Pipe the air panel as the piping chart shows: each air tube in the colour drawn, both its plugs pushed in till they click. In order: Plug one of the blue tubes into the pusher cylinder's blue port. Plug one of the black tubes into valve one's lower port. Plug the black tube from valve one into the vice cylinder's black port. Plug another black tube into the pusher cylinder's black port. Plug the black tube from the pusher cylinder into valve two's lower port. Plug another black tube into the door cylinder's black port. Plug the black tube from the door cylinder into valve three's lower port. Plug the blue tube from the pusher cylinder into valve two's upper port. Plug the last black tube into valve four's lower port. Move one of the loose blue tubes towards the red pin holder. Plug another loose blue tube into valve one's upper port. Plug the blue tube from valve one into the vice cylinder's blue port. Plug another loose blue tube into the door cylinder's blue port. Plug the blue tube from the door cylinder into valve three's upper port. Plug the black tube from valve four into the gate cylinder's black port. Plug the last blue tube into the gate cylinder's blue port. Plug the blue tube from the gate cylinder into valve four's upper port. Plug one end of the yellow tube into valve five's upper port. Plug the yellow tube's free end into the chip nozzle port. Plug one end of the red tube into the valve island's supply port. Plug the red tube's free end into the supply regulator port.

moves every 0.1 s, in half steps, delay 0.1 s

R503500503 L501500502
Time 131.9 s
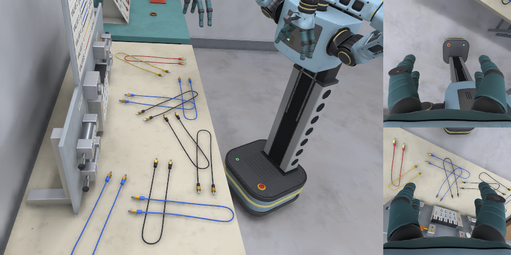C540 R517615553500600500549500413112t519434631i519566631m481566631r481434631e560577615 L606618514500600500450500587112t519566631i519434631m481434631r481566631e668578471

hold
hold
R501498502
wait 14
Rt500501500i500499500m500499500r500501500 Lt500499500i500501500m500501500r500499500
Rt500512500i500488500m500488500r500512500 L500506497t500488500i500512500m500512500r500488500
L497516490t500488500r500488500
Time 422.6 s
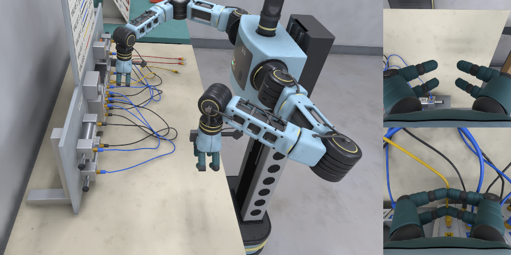C540 R447689533495600499512500401000t519495608i519505607m481504608r481495608e500619589 L525661402500600500512500401028t519522609i519478609m481478609r481522609e596621377

hold
R497498500
hold
R497498500
R492498499
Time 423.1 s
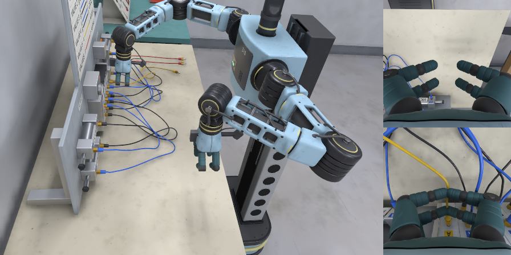C540 R446689533494600499511500401000t519495608i519505607m481504608r481495608e499619589 L525661402500600500512500401028t519522609i519478609m481478609r481522609e596621377

R486498498
R479498499
R476498499
R474500500
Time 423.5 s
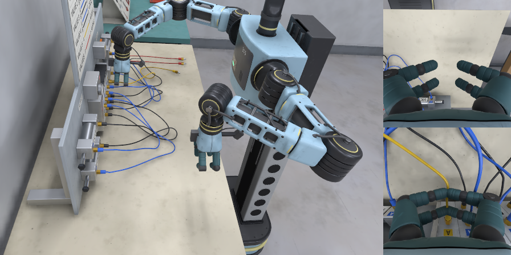C540 R445689533495600499512500401000t519495608i519505607m481504608r481495608e499619588 L526661402500600500512500401028t519522609i519478609m481478609r481522609e596621377

R477500500e492498483
Re494494487 Le501494502
hold
R491502502
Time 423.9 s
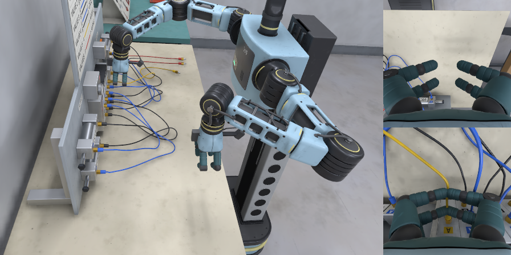C540 R444689533494600499512500401000t519495608i519505607m481504608r481495608e498619586 L526661402500600500512500401028t519522609i519478609m481478609r481522609e596620377

R501502502
R510502502
R515500503
R515500503
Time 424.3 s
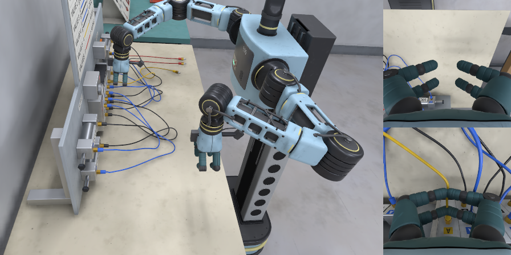C540 R444689532494600499512500401000t519495608i519505607m481504608r481495608e499618588 L525661402500600500512500401028t519522609i519478609m481478609r481522609e596620377

hold
hold
hold
hold
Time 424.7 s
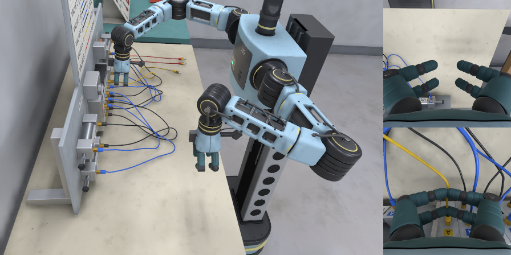C540 R445689533494600499511500401000t519495608i519505607m481504608r481495608e499618589 L525661402500600500512500401028t519522609i519478609m481478609r481522609e596620377

hold
hold
hold
hold
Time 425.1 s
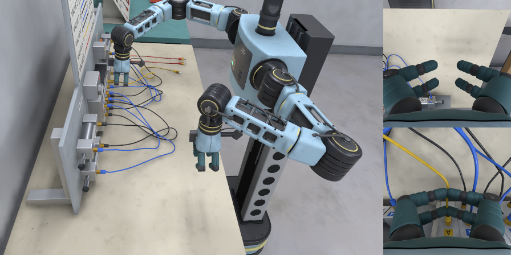C540 R445689533495600499511500401000t519495608i519505607m481504608r481495608e499618589 L525661402500600500512500401028t519522609i519478609m481478609r481522609e596620377

hold
hold
hold
hold
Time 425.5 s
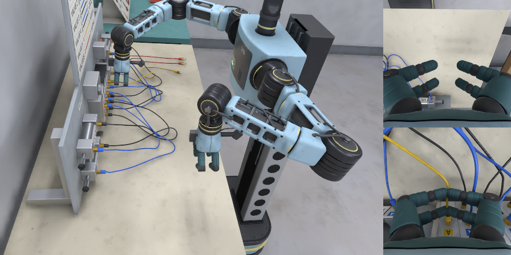C540 R445689533495600499511500401000t519495608i519505607m481504608r481495608e499618589 L525661402500600500512500401028t519522609i519478609m481478609r481522609e597620377

R504500502i500481481
R501498502t500510490i500485486m500486485r500515485
R504490502t500496498i500500497m500501496r500500496
R512478503500500500500t500486501i500516502m500517502r500484502
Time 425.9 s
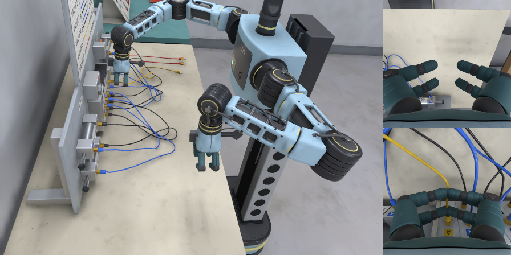C540 R445689533495600499511500401000t519495608i519506607m481505608r481495608e499618588 L525661402500600500512500401028t519522609i519478609m481478609r481522609e597620377

R532462508499500498500t500482502i500521503m500521503r500479502
R554450516t500483503i500519504m500520504r500480503
R585450529499502496500t500491501i500510502m500510501r500490501e538470560
R611458542502506493500
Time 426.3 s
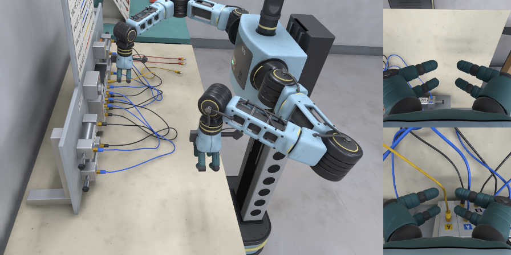C540 R451682534495600499511499401032t519476610i519524610m481525610r481475610e503615595 L525661402500600500512500401028t519522609i519478609m481478609r481522609e596620377

R619470559501526492500
R610478570501550492500
R583486577499576493500
R557494577499594493500
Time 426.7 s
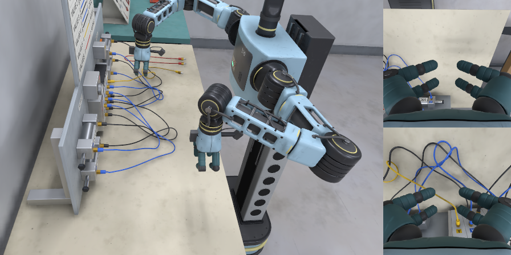C540 R469677544498600500493500400035t519474610i519526610m481526610r481474610e514613609 L525661402500600500512500401028t519522609i519478609m481478609r481522609e596621377

R534498575499604496500
R522500572499608496500e554504541
R515500570500610497500
R512500570500610497500
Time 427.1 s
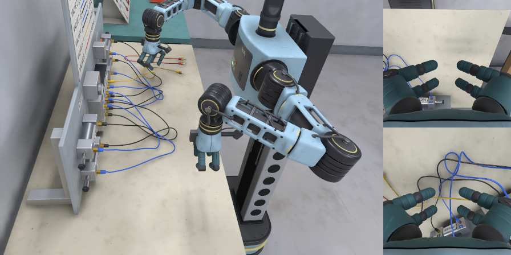C540 R475677557500600499437499422035t519474610i519526610m481526610r481474610e524615617 L525661402500600500512500401028t519522609i519478609m481478609r481522609e596621377

R511502568502608499500
R511502568502608499500
R511502568502608499500
R511500568502608499500
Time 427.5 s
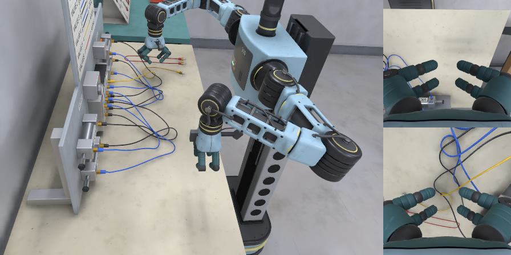C540 R477677569500600499403500477035t519474610i519526610m481526610r481474610e533617622 L525661402500600500512500401028t519522609i519478609m481478609r481522609e596621377

R511500568502608499500
R511500568503608500500
R509502569503610500500
R509502569503610500500
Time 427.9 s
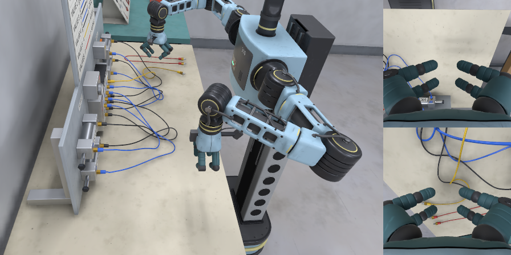C540 R478677580501600500409501541035t519474610i519526610m481526610r481474610e541620626 L525661402500600500512500401028t519522609i519478609m481478609r481522609e596621377

R510502567500608500500
R510500567500608500500
R510502567500608500500
R511504565502606499500
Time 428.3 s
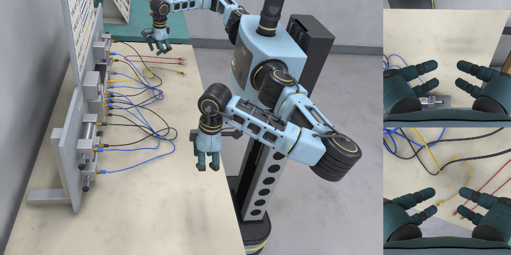C540 R479678591500600499446501584035t519474610i519526610m481526610r481474610e547621627 L525661402500600500512500401028t519522609i519478609m481478609r481522609e596621377

R509510559502596499500
R509516549503580500500e524510501
R506522533503552500500e516510500
R505526516501526502500
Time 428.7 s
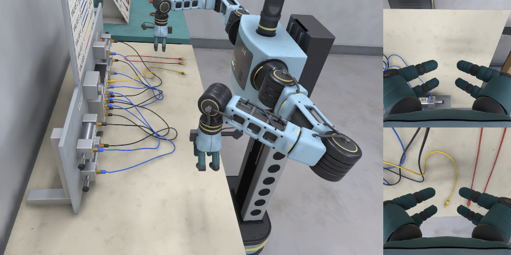C540 R481680602501600499507501600035t519474610i519526610m481526610r481474610e553623628 L525661402500600500512500401028t519522609i519478609m481478609r481522609e596621377

R502518506
R503510500500502500500
hold
hold
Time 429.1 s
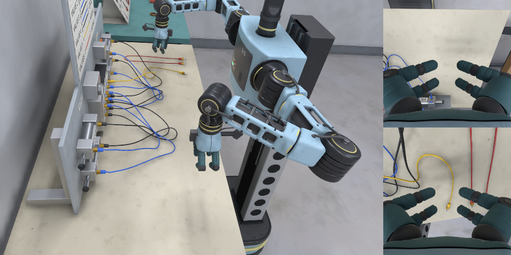C540 R481683604500600500515500599035t519474610i519526610m481526610r481474610e553623628 L525661402500600500512500401028t519522609i519478609m481478609r481522609e596621377

hold
hold
hold
R502498499
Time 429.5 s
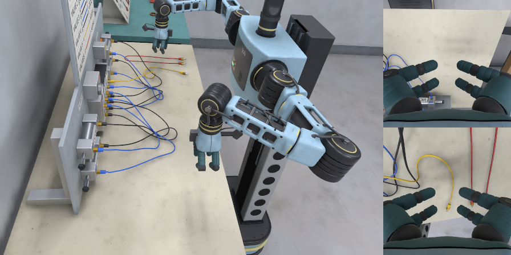C540 R481683603501600500514500599035t519474610i519526610m481526610r481474610e553623628 L525661402500600500512500401028t519522609i519478609m481478609r481522609e596621377

hold
hold
hold
hold
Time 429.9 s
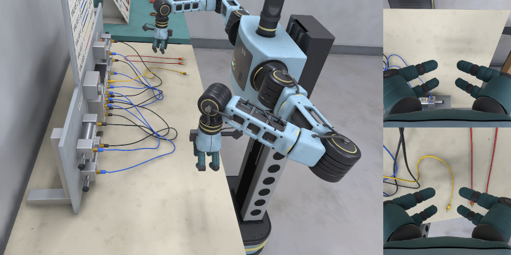C540 R481683603501600500514500599035t519474610i519526610m481526610r481474610e553623628 L525661402500600500512500401028t519522609i519478609m481478609r481522609e596621377

hold
hold
hold
hold
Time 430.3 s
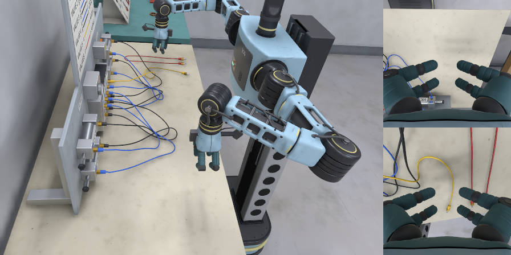C540 R481683603501600500514500599035t519474610i519526610m481526610r481474610e553623628 L525661402500600500512500401028t519522609i519478609m481478609r481522609e596621377

hold
hold
hold
hold
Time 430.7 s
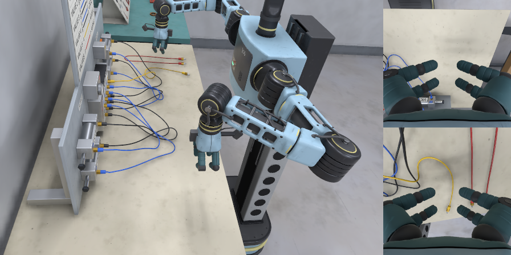C540 R481683603501600500514500599035t519474610i519526610m481526610r481474610e553623628 L525661402500600500512500401028t519522609i519478609m481478609r481522609e596621377

hold
hold
hold
hold
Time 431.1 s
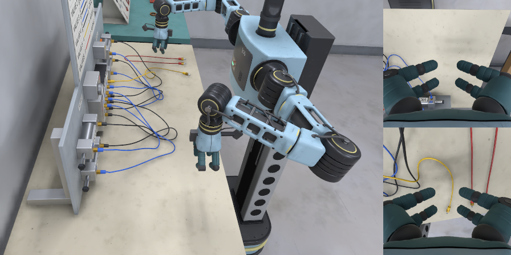C540 R481683603501600500514500599035t519474610i519526610m481526610r481474610e553623628 L525661402500600500512500401028t519522609i519478609m481478609r481522609e596621377

hold
hold
hold
hold
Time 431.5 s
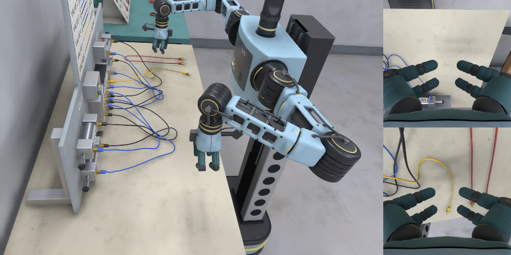C540 R481683603501600500514500599035t519474610i519526610m481526610r481474610e553623628 L525661402500600500512500401028t519522609i519478609m481478609r481522609e596621377

hold
hold
hold
hold
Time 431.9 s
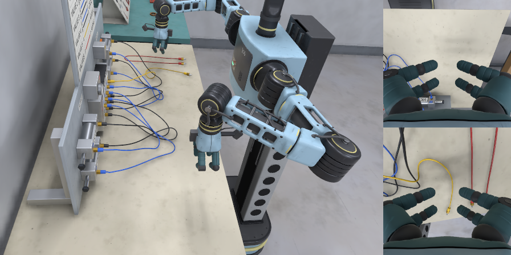C540 R481683603501600500514500599035t519474610i519526610m481526610r481474610e553623628 L525661402500600500512500401028t519522609i519478609m481478609r481522609e596621377

hold
hold
hold
hold
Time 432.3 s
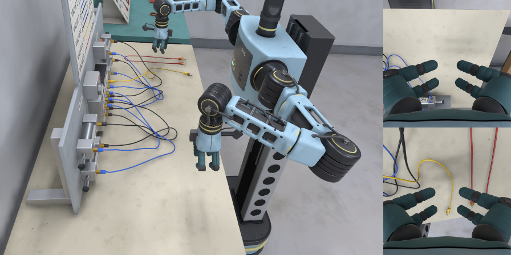C540 R481683603501600500514500599035t519474610i519526610m481526610r481474610e553623628 L525661402500600500512500401028t519522609i519478609m481478609r481522609e596621377

hold
hold
hold
hold
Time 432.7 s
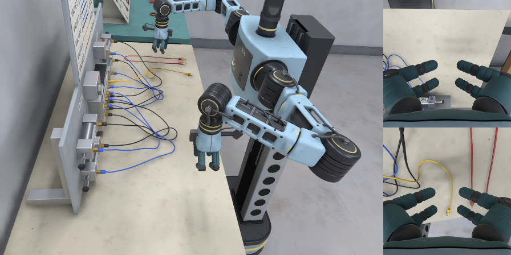C540 R481683603501600500514500599035t519474610i519526610m481526610r481474610e553623628 L525661402500600500512500401028t519522609i519478609m481478609r481522609e596621377

hold
hold
hold
hold
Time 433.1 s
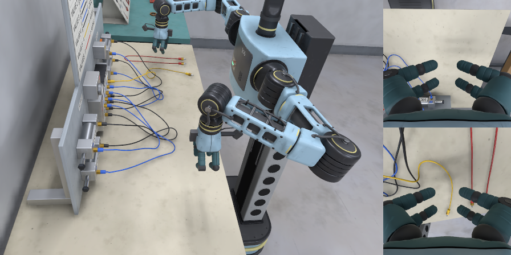C540 R481683603501600500514500599035t519474610i519526610m481526610r481474610e553623628 L525661402500600500512500401028t519522609i519478609m481478609r481522609e596621377

hold
hold
hold
hold
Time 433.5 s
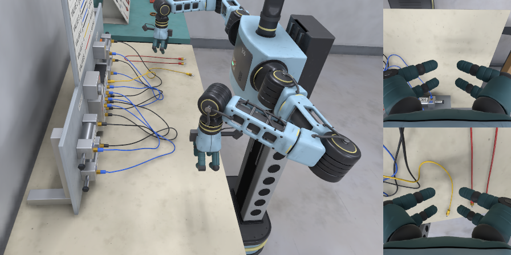C540 R481683603501600500514500599035t519474610i519526610m481526610r481474610e553623628 L525661402500600500512500401028t519522609i519478609m481478609r481522609e596621377

hold
hold
hold
hold
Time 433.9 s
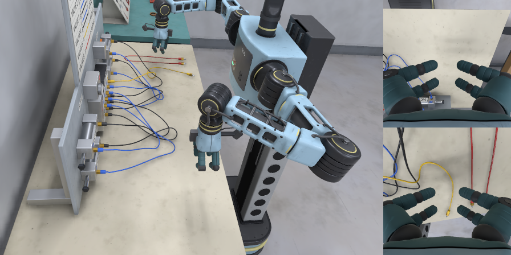C540 R481683603501600500514500599035t519474610i519526610m481526610r481474610e553623628 L525661402500600500512500401028t519522609i519478609m481478609r481522609e596621377

hold
hold
hold
hold
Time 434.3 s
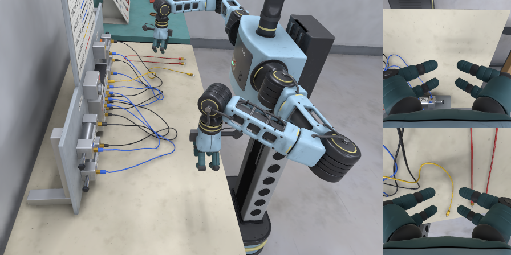C540 R481683603501600500514500599035t519474610i519526610m481526610r481474610e553623628 L525661402500600500512500401028t519522609i519478609m481478609r481522609e596621377

hold
hold
hold
hold
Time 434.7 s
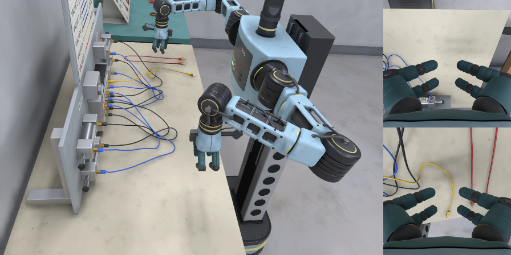C540 R481683603501600500514500599035t519474610i519526610m481526610r481474610e553623628 L525661402500600500512500401028t519522609i519478609m481478609r481522609e596621377

hold
hold
hold
hold
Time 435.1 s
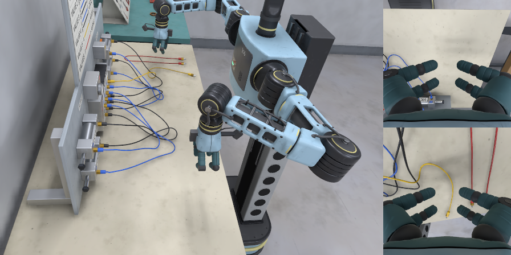C540 R481683603501600500514500599035t519474610i519526610m481526610r481474610e553623628 L525661402500600500512500401028t519522609i519478609m481478609r481522609e596621377

hold
hold
hold
hold
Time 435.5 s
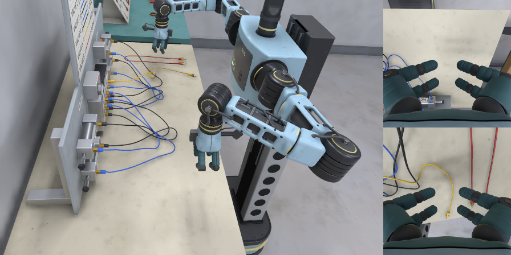C540 R481683603501600500514500599035t519474610i519526610m481526610r481474610e553623628 L525661402500600500512500401028t519522609i519478609m481478609r481522609e596621377

hold
hold
hold
hold
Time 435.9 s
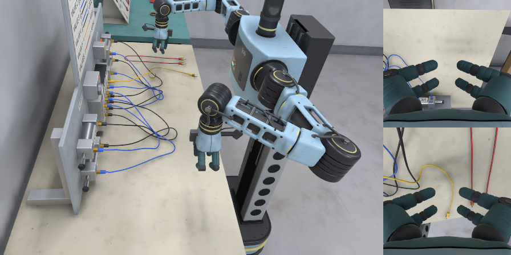C540 R481683603501600500514500599035t519474610i519526610m481526610r481474610e553623628 L525661402500600500512500401028t519522609i519478609m481478609r481522609e596621377

hold
hold
hold
hold
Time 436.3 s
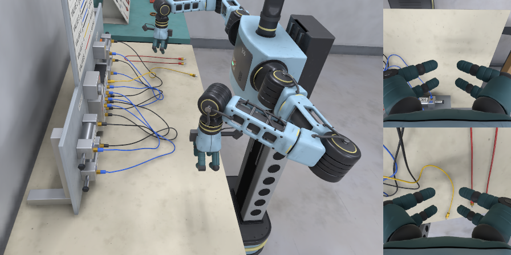C540 R481683603501600500514500599035t519474610i519526610m481526610r481474610e553623628 L525661402500600500512500401028t519522609i519478609m481478609r481522609e596621377

hold
hold
hold
hold
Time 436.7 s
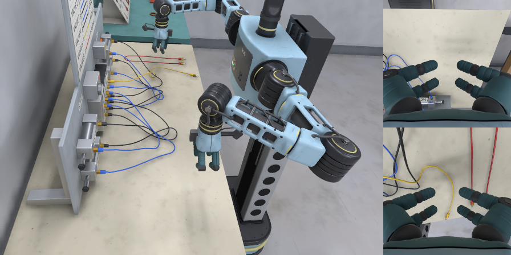C540 R481683603501600500514500599035t519474610i519526610m481526610r481474610e553623628 L525661402500600500512500401028t519522609i519478609m481478609r481522609e596621377

hold
hold
R512498498500502500500
R526496497500504500500
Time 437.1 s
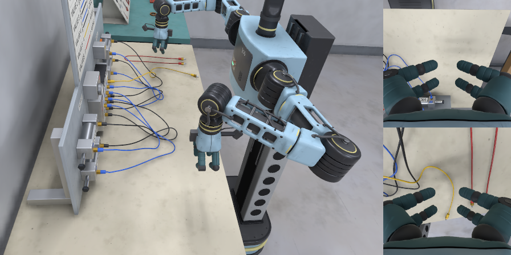C540 R481683603501600500514500599035t519474610i519526610m481526610r481474610e553623628 L525661402500600500512500401028t519522609i519478609m481478609r481522609e596621377

R553492496500510500500
R579488496500514500500e578522501
R607484493500520500500e604530496
R626488491500522500500e624534485
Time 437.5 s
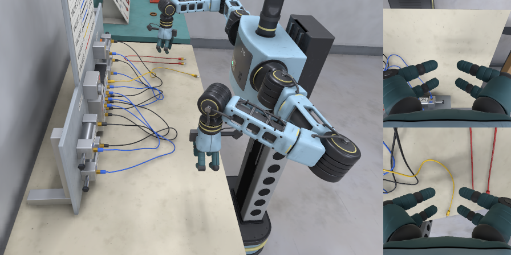C540 R490681603500600500520500598035t519474610i519526610m481526610r481474610e565626629 L525661402500600500512500401028t519522609i519478609m481478609r481522609e596621377

R626516491500524500500e628530474
R612548492500520497500e614522470
R575576494500514497500e574508477
R539586497e532500489
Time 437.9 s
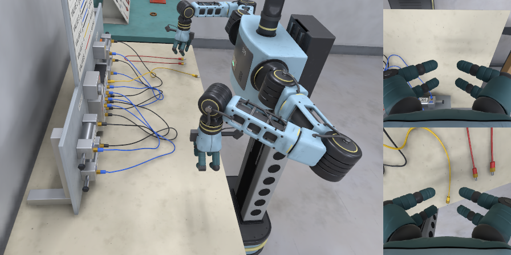C540 R511685602499600500533500594035t519474610i519526610m481526610r481474610e585630624 L525661402500600500512500401028t519522609i519478609m481478609r481522609e596621377

R512574498e504500499
R503552500e494498502
R500528500
hold
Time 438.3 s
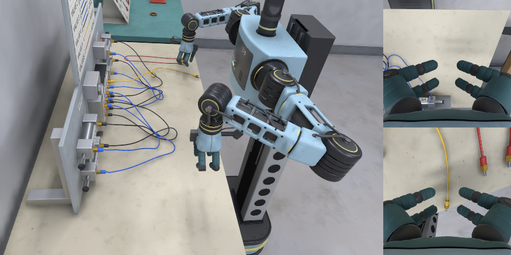C540 R513697601500600500534500594035t519474610i519526610m481526610r481474610e585630624 L525661402500600500512500401028t519522609i519478609m481478609r481522609e596621377

hold
hold
hold
hold
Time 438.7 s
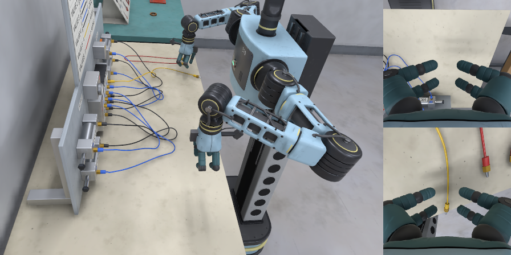C540 R513698601500600500534500594035t519474610i519526610m481526610r481474610e585630624 L525661402500600500512500401028t519522609i519478609m481478609r481522609e596621377

hold
hold
R500500500
hold
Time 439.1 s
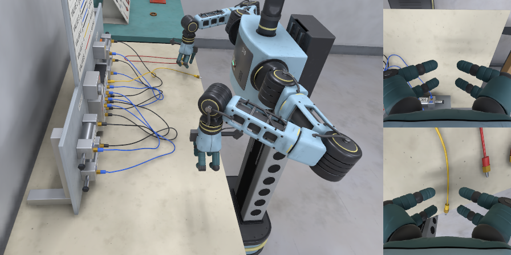C540 R513698601500600500534500594035t519474610i519526610m481526610r481474610e585630624 L525661402500600500512500401028t519522609i519478609m481478609r481522609e596621377

hold
hold
hold
hold
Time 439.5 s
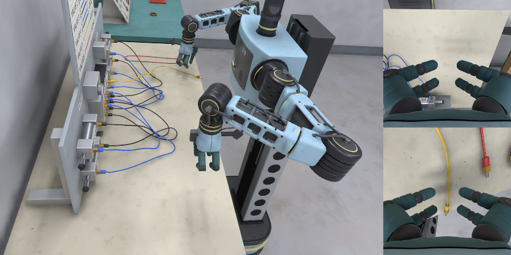C540 R513698601500600500534500594035t519474610i519526610m481526610r481474610e585630624 L525661402500600500512500401028t519522609i519478609m481478609r481522609e596621377

hold
hold
hold
hold
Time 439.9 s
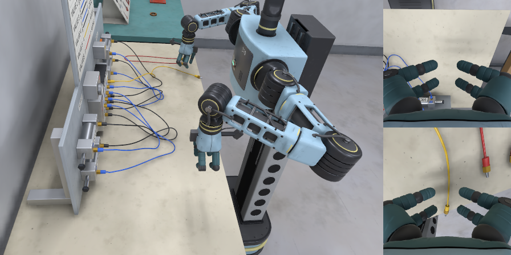C540 R513698601500600500534500594035t519474610i519526610m481526610r481474610e585630624 L525661402500600500512500401028t519522609i519478609m481478609r481522609e596621377

hold
hold
hold
hold
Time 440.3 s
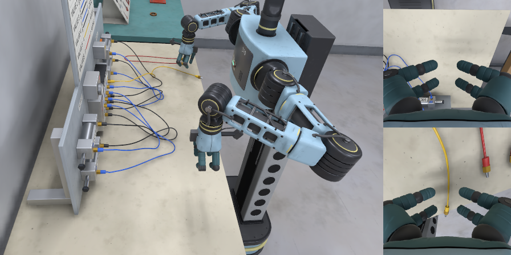C540 R513698601500600500534500594035t519474610i519526610m481526610r481474610e585630624 L525661402500600500512500401028t519522609i519478609m481478609r481522609e596621377

hold
hold
hold
hold
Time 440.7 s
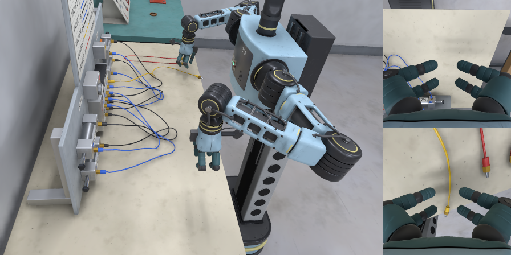C540 R513698601500600500534500594035t519474610i519526610m481526610r481474610e585630624 L525661402500600500512500401028t519522609i519478609m481478609r481522609e596621377

R502522506t500503499i500498499m500497499r500502499
R503546507498500501500t500504499i500496499m500496499r500504499
R505564509t500504499m500496499
R503564507t500505500i500496500m500495500r500504500e488500504
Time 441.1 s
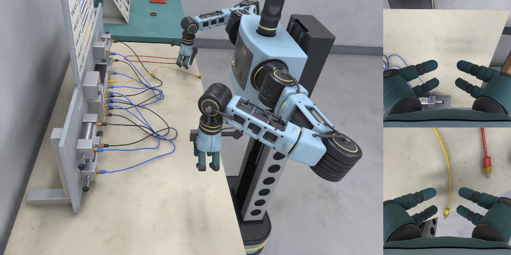C540 R513703602500600500534500594030t519477609i519524610m481523609r481476610e584629625 L525661402500600500512500401028t519522609i519478609m481478609r481522609e596621377

R505550506t500505500i500494500m500495500r500505500e488506502
R503534503t500505500m500495500r500505500
Rt500505500i500494500m500495500r500505500
Rt500505500i500494500m500495500r500505500
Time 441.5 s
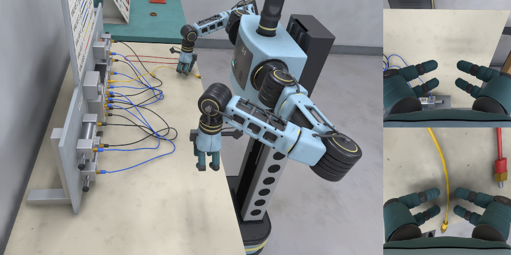C540 R514711603500600500534500594019t519483609i519518609m481518609r481482609e582630625 L525661402500600500512500401028t519522609i519478609m481478609r481522609e596621377

Rt500505500i500495500m500495500r500505500
R501504502t500505500i500495500m500495500r500505500
Rt500505500i500495500m500495500r500505500
Rt500505501i500496501m500496501r500504501
